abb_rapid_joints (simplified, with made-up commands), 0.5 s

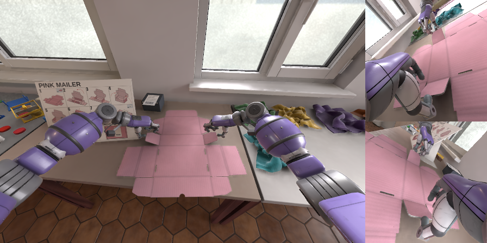R joints 67 32 -30 72 84 -70 -61, 580 -151 838, 7 20 -98, 33 92 22, 24, tips 15 19 106, 17 73 107, 6 44 75, -10 40 66. L joints 75 42 -51 74 100 -58 -60, 576 163 839, 8 -20 -98, -35 91 -21, 24, tips 16 -20 106, 17 -72 107, 6 -44 74, -10 -40 66. Torso joints 420. Base. Head 0 43. Camera 172 0 1307, 73 0 -68, 0 -100 0
T_ROB_R: MoveAbsJ [66.6,31.6,-30.0,72.1,84.3,-70.4,-60.6], v10, fine, tool0;
T_ROB_R: g_MoveTo 23.7;
T_ROB_R: Set_thumb [15.4,19.5,105.9];
T_ROB_R: Set_index [16.8,72.9,107.3];
T_ROB_R: Set_middle [6.3,43.5,74.8];
T_ROB_R: Set_ring [-10.0,40.3,66.4];
T_ROB_L: MoveAbsJ [74.5,42.1,-51.0,74.1,99.9,-57.7,-59.8], v10, fine, tool0;
T_ROB_L: g_MoveTo 23.7;
T_ROB_L: Set_thumb [16.0,-19.5,105.9];
T_ROB_L: Set_index [16.6,-72.4,107.4];
T_ROB_L: Set_middle [6.4,-43.9,74.2];
T_ROB_L: Set_ring [-10.0,-40.3,66.0];
Set_torso [420.4];
Set_base [0.0,0.0,0.0];
Set_head [0.1,43.1];

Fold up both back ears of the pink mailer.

T_ROB_R: MoveAbsJ [66.0,31.0,-29.9,68.7,84.8,-70.1,-64.3], v50, fine, tool0;
T_ROB_R: g_MoveTo 18.4;
T_ROB_R: Set_thumb [18.8,24.7,105.6];
T_ROB_R: Set_index [16.8,73.1,107.4];
T_ROB_R: Set_middle [6.0,43.4,74.3];
T_ROB_R: Set_ring [-10.0,41.0,65.9];
T_ROB_L: MoveAbsJ [72.9,40.9,-50.2,70.4,101.0,-58.0,-64.5], v50, fine, tool0;
T_ROB_L: g_MoveTo 19.3;
T_ROB_L: Set_thumb [18.6,-23.7,105.3];
T_ROB_L: Set_index [16.3,-72.5,107.5];
T_ROB_L: Set_middle [5.6,-43.9,74.1];
T_ROB_L: Set_ring [-10.0,-39.8,65.8];
